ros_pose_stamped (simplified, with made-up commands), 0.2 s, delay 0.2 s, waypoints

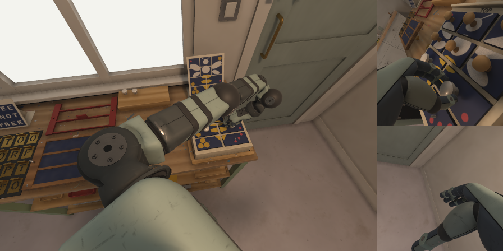R 430 -357 359, 0 0 -100, 100 0 0, 81, tips 13 -10 103, 18 89 104, 3 90 105, -11 90 102. L 508 194 103, -1 -2 -100, 76 -65 0, 23, tips 15 -21 105, 21 -57 105, 5 -57 105, -8 -36 47. Base. Head 47 58. Camera 102 50 715, 36 38 -85, 73 -69 0
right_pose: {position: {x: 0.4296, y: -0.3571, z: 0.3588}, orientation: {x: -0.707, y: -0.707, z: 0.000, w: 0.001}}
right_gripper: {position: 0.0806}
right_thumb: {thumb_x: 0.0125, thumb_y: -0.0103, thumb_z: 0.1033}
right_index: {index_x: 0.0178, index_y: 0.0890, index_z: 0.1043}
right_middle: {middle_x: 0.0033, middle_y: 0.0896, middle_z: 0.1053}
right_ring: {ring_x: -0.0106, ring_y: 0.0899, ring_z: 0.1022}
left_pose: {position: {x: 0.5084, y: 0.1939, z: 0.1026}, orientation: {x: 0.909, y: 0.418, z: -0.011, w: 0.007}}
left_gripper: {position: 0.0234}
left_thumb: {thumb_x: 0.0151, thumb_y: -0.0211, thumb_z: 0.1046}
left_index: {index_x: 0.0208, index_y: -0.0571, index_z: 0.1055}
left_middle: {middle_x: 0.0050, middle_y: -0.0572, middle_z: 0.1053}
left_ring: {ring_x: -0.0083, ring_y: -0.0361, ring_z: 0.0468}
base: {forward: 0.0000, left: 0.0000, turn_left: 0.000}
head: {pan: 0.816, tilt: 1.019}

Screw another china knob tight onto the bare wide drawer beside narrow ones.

right_pose: {position: {x: 0.4295, y: -0.3571, z: 0.3587}, orientation: {x: -0.707, y: -0.707, z: 0.000, w: 0.001}}
left_pose: {position: {x: 0.5086, y: 0.1932, z: 0.1015}, orientation: {x: 0.782, y: 0.623, z: -0.009, w: 0.005}}
left_gripper: {position: 0.0276}
left_thumb: {thumb_x: 0.0151, thumb_y: -0.0180, thumb_z: 0.1046}
left_index: {index_x: 0.0209, index_y: -0.0599, index_z: 0.1055}
left_middle: {middle_x: 0.0049, middle_y: -0.0604, middle_z: 0.1053}
left_ring: {ring_x: -0.0083, ring_y: -0.0362, ring_z: 0.0467}
base: {forward: 0.0005, left: -0.0003, turn_left: 0.000}
head: {pan: 0.814, tilt: 1.018}
